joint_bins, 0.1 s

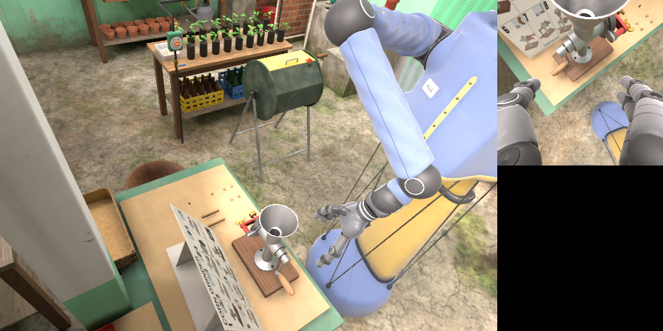R joints 109 -19 -116 102 -75 -4 -38, 611 258 1122, 39 -17 -90, -40 -92 0, 143, tips 0 -83 177, 15 82 178, -15 82 178. Torso joints 918. Base. Camera 1043 679 1964, -24 -65 -72, -96 25 9

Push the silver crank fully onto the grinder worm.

done
